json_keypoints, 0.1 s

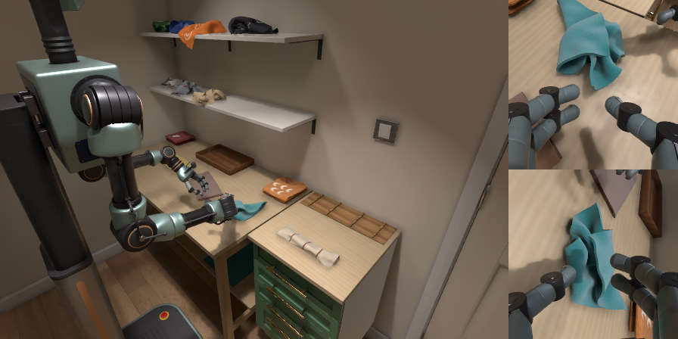R 456 -79 101, 46 67 -59, 60 26 76, 34, tips 0 -26 145, 12 25 146, -12 25 147. L 461 108 100, 35 -60 -72, -87 -49 -1, 25, tips 0 21 144, 12 -21 146, -12 -21 146. Base. Camera -109 -893 816, 59 65 -48, 73 -68 -3
{"right": {"points": [400.4, -159.2, 171.6, 439.8, -86.3, 80.7, 472.0, -72.4, 121.9], "thumb": [0.0, -26.1, 145.3], "index": [11.5, 24.8, 146.2], "middle": [-11.5, 25.3, 146.5]}, "left": {"points": [418.6, 180.3, 186.0, 441.1, 97.1, 99.5, 480.1, 119.1, 100.1], "thumb": [0.0, 20.6, 144.2], "index": [11.5, -21.4, 145.6], "middle": [-11.5, -21.1, 145.8]}, "base": [0.0, 0.0, 0.000]}

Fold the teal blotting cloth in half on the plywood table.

{"right": {"points": [400.5, -159.1, 171.5, 439.8, -86.1, 80.6, 472.2, -72.2, 122.0], "thumb": [0.0, -25.8, 145.2], "index": [11.5, 24.9, 146.1], "middle": [-11.5, 24.9, 146.4]}, "left": {"points": [427.3, 162.3, 162.8, 457.0, 82.3, 76.9, 485.1, 99.4, 76.9], "thumb": [0.0, 10.6, 141.2], "index": [11.5, -13.4, 143.6], "middle": [-11.5, -13.1, 143.8]}}
